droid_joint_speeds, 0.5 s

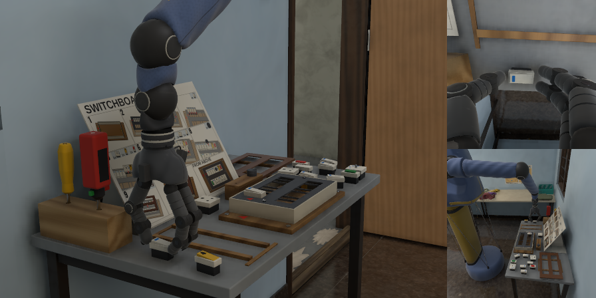R joints 88 2 -128 81 -52 3 -4, 745 100 39, -1 1 -100, -100 8 1, 53, tips 0 -39 176, 15 37 178, -15 37 178. Torso joints 815. Camera 136 995 467, 46 -86 -23, -88 -47 -2

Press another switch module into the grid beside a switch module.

[0.00, 0.00, 0.00, 0.00, 0.00, 0.00, 0.00, 0.74, 0.000, 0.016, 0.000, 0.000, -0.015, 0.000, 0.000, -0.017, 0.000, 0.000]
